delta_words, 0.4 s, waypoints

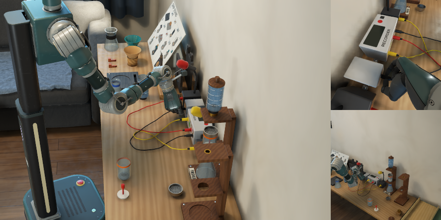R 134 1384 1877, 43 82 37, 8 37 -92, 4, tips 15 33 106, 18 60 108, 6 45 63, -10 43 56, -22 41 51. Base. Camera 2175, 2 59 80, 100 -4 0

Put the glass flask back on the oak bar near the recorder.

R right 0 open 10t502494501i499508500m500499509r500497507l501498505
